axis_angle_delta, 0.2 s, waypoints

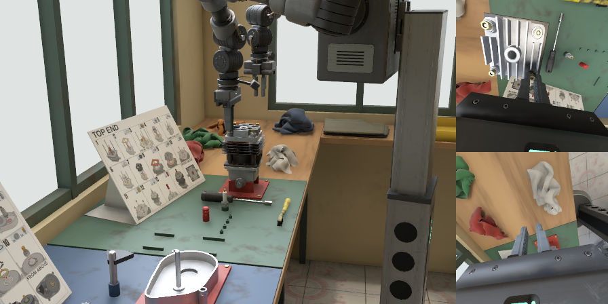R 491 -310 1083, 0 0 -100, -100 -7 0, 18. L 456 37 1036, 0 0 -100, -10 99 0, 10. Base. Camera -261 1545 1435, 41 -87 -28, -90 -43 -1

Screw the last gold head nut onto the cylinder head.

right position: 0.0 0.0 0.1; rotation: 0.36 -0.26 0.89 0.9
left position: 0.0 -0.1 0.1; rotation: -0.32 -0.89 0.34 0.1; gripper: 1.3
base: 0.0 0.0 0.0
